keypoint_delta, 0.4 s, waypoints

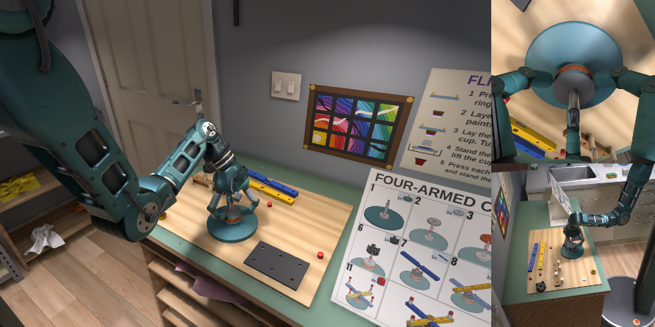R -43 490 573, 0 100 0, -96 0 29, 56, tips 0 -36 141, 31 18 141, -32 19 142. Base. Camera 547, -1 50 87, 100 1 0

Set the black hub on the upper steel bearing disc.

R498492505505500497496500500t500500501i500500500m500499500 B500500500
